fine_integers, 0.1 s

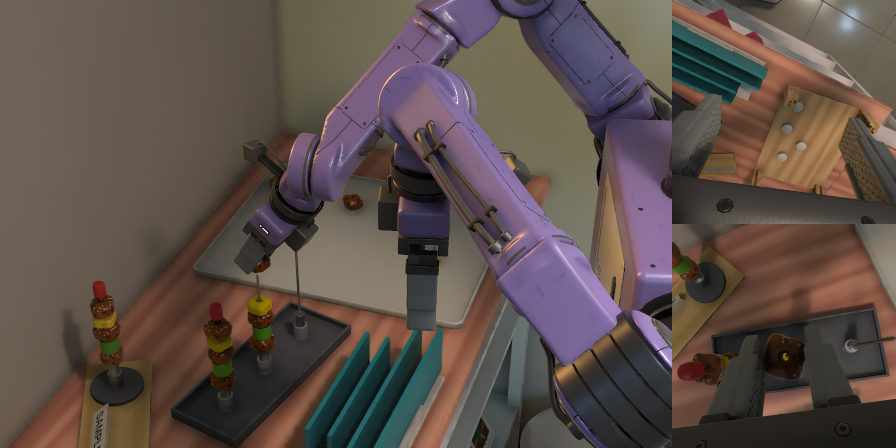R 583 -134 218, 48 -25 -84, -46 -89 0, 33. L 342 165 402, 0 0 -100, 0 100 0, 94. Base. Camera 313 1070 1089, 11 -82 -56, -99 -11 -3
58333,-13391,21832,28119,-6787,8306,3331,34177,16459,40234,17,-31415,-1,9400,0,0,0

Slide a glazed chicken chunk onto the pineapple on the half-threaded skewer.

58348,-13384,21419,28118,-6800,8298,2963,34174,16480,40230,18,-31414,3,9400,-4,0,0
